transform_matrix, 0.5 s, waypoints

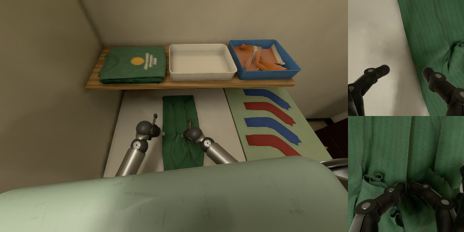R 433 -137 799, 36 2 -93, 5 -100 0, 0, tips 0 -8 145, 23 84 142, 0 10 147, -23 86 142. L 448 66 873, 34 -14 -93, -40 -92 0, 49, tips 0 34 145, 23 -100 131, 0 -33 146, -23 -99 133. Base. Head -6 59. Camera 120 -8 1596, 51 -6 -86, -11 -99 0
right matrix: 0.930 0.052 0.363 0.433 0.048 -0.999 0.020 -0.137 0.364 -0.001 -0.931 0.799; gripper: 0.000; thumb: 0.000 -0.008 0.145; index: 0.023 0.084 0.142; middle: 0.000 0.010 0.147; ring: -0.023 0.086 0.142
left matrix: 0.852 -0.400 0.337 0.448 -0.373 -0.917 -0.144 0.066 0.367 -0.003 -0.930 0.873; gripper: 0.049; thumb: 0.000 0.034 0.145; index: 0.023 -0.100 0.131; middle: 0.000 -0.033 0.146; ring: -0.023 -0.099 0.133
base: 0.000 0.000 0.000
head: -0.110 1.026

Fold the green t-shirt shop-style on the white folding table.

right matrix: 0.930 0.052 0.364 0.426 0.048 -0.999 0.019 -0.144 0.364 0.000 -0.931 0.818; thumb: 0.000 0.023 0.123; index: 0.023 0.080 0.144; middle: 0.000 -0.037 0.109; ring: -0.023 0.081 0.144
left matrix: 0.852 -0.400 0.338 0.448 -0.373 -0.917 -0.144 0.066 0.367 -0.003 -0.930 0.873; gripper: 0.050; index: 0.023 -0.103 0.128; ring: -0.023 -0.103 0.129
